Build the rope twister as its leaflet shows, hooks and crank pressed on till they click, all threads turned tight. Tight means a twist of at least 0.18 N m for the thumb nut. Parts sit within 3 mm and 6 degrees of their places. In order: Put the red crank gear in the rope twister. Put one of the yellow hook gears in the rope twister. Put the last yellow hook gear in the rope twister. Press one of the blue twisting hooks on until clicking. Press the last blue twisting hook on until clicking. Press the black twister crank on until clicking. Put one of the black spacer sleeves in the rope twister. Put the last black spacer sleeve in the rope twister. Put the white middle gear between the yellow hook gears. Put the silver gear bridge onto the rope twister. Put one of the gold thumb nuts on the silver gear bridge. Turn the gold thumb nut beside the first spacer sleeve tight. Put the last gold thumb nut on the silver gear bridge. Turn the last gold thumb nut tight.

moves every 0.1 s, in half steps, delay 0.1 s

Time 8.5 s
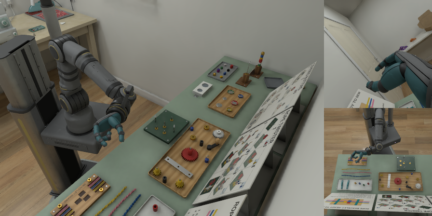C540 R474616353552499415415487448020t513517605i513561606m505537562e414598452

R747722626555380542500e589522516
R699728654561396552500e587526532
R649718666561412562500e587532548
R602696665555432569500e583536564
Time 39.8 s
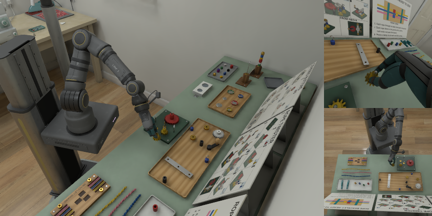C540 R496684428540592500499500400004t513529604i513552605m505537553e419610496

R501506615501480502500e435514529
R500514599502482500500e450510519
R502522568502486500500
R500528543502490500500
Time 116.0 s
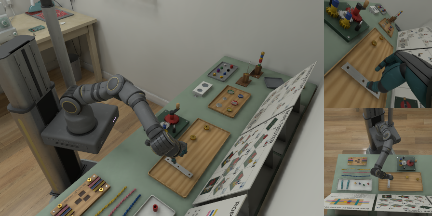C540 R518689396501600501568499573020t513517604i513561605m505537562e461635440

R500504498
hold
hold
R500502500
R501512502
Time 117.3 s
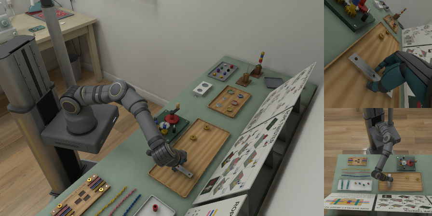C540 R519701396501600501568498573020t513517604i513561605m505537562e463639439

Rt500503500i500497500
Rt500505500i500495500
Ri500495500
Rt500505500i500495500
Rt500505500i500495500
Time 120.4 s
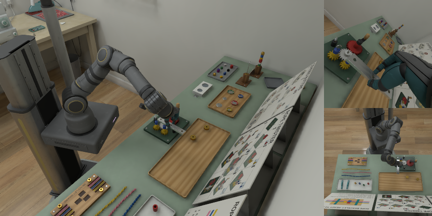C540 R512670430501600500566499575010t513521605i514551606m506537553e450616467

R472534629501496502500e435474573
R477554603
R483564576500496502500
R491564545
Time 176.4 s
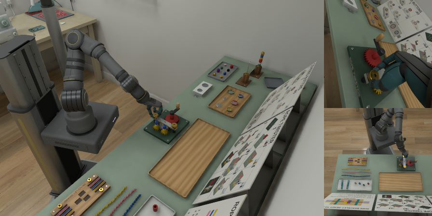C540 R495689462501600500600499493011t510523604i516554605m506538553e409613501

Rt514531485i502473487
hold
hold
Rt511524491i501477490
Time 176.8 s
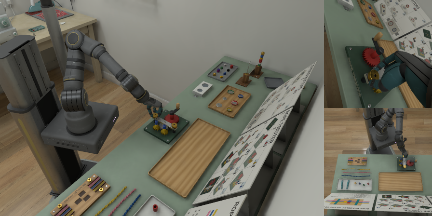C540 R495689462501600500599499489011t511523604i516555605m506538553e408614503

Rt504509498i500493498
Rt500499500i499501500
Ri497501500
Rt501498500i499502500
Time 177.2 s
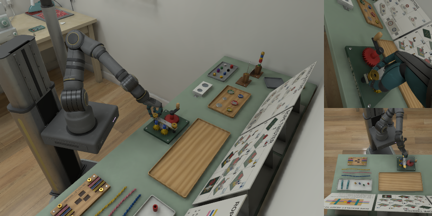C540 R495689462501600500599499489013t510521604i517556606m506538553e408615503

Rt501498500i499502500
Rt501494500i499506500m500500501
Rt502494500i498506500m500499505
Rt502497500i498504500m500500505
Ri498501500m500500505
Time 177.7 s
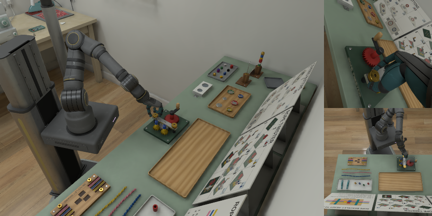C540 R495689462501600500599499488021t511516604i515562606m506537555e408615504

Rm500500505
hold
R502498500
hold
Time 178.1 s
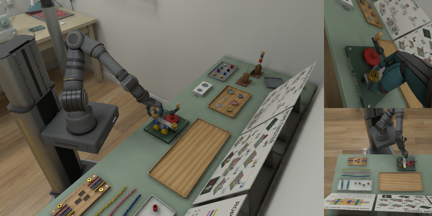C540 R495689462501600500599499488022t512515604i513563606m506537561e408615504

hold
hold
hold
Re504510509
Re507522522
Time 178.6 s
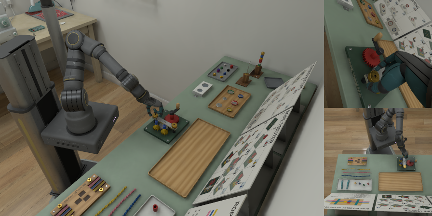C540 R495689462501600500599499488022t512515604i513563606m506537562e408615504

Re510534533
R500494498e508536533
R499476498502500500500e501524521
R495452497510500500500e492506506
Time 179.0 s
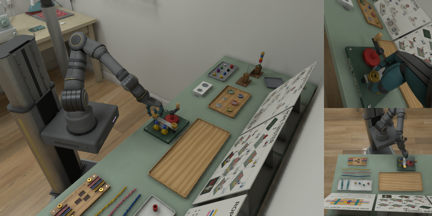C540 R495689462501600500599499488022t512515604i513563606m506537562e409619508

R483428496523498497500e486488490
R471412493536498496500e491486487
R463404491545498494500e500488490
R459404492547496495500t500496500i499505500e504484484
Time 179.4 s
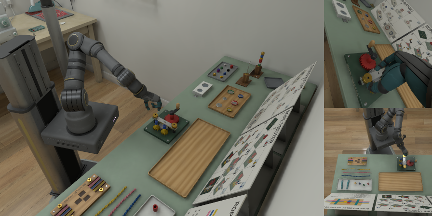C540 R492678462502599513599499489022t512515604i513563606m506537562e408619508

R461406492547496495500t500490500i499510500e512484484
R465414493542496498500t501485500i500515499e518486486
R477426494532498497500t500483500i500516499
R486444497521498499500t501484499i501514499
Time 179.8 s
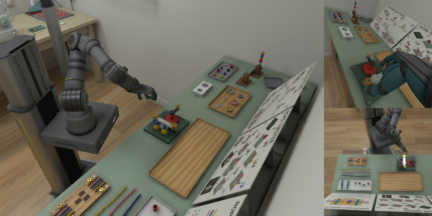C540 R486663462504593536600499491040t513504605i513575605m506537562e409617506

R495468497t500488499i500510499
Ri500506499
hold
hold
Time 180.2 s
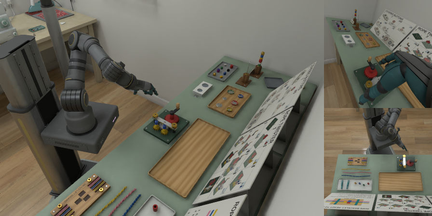C540 R485657462504591542600499491061t513490603i513589604m506537562e410616505

hold
hold
hold
hold
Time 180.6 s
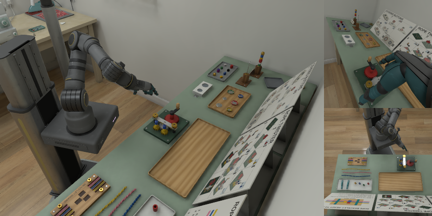C540 R485657462504591542600499491061t513489603i513589604m506537562e410616505

hold
hold
hold
hold
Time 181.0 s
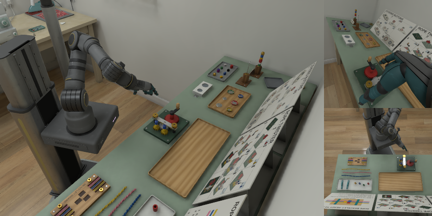C540 R485657462504591542600499491061t513489603i513589604m506537562e410616505

done
